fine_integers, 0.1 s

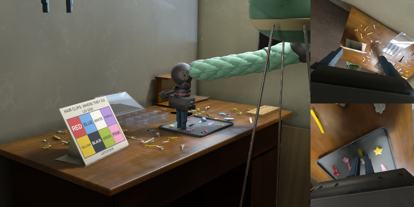R 545 -357 16, 0 0 -100, 90 -44 0, 14. L 849 -6 470, 0 0 -100, 0 -100 0, 110. Base. Camera -112 1153 450, 45 -87 -20, -89 -46 0
54484,-35713,1591,26630,16646,3,1360,84942,-631,47021,-31394,-7,28,11000,0,0,0

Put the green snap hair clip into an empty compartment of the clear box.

54534,-35698,2624,26621,16644,-6,1128,84946,-641,47023,-31401,-6,40,11000,2,0,2
